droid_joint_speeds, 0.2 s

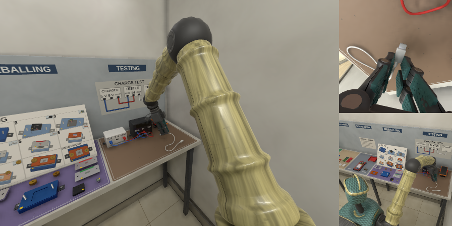R joints 144 9 -8 89 -22 -68 -47, 748 -441 64, -26 -27 -93, 72 -69 0, 15. Torso joints 409. Base. Camera 127 -54 475, 77 -53 -36, -57 -82 0

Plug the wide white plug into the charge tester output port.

[-0.04, 0.08, -0.03, -0.17, 0.37, -0.04, 0.43, 1.00, 0.000, 0.000, 0.000, 0.00]
